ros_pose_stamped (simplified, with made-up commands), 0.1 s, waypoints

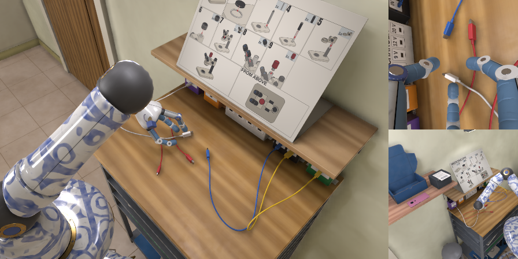R 495 176 919, 61 -42 -67, -57 36 -74, 44, tips 0 -31 146, 26 15 147, -26 15 147. Camera 259 -422 1655, 30 60 -75, 90 -44 0
pose: {position: {x: 0.4949, y: 0.1760, z: 0.9189}, orientation: {x: -0.436, y: 0.803, z: -0.362, w: 0.184}}
gripper: {position: 0.0443}
thumb: {thumb_x: 0.0000, thumb_y: -0.0305, thumb_z: 0.1464}
index: {index_x: 0.0259, index_y: 0.0148, index_z: 0.1469}
middle: {middle_x: -0.0261, middle_y: 0.0150, middle_z: 0.1466}

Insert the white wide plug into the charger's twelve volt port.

pose: {position: {x: 0.4949, y: 0.1758, z: 0.9156}, orientation: {x: -0.426, y: 0.811, z: -0.357, w: 0.185}}
gripper: {position: 0.0444}
thumb: {thumb_x: 0.0000, thumb_y: -0.0307, thumb_z: 0.1463}
index: {index_x: 0.0254, index_y: 0.0143, index_z: 0.1469}
middle: {middle_x: -0.0262, middle_y: 0.0150, middle_z: 0.1465}
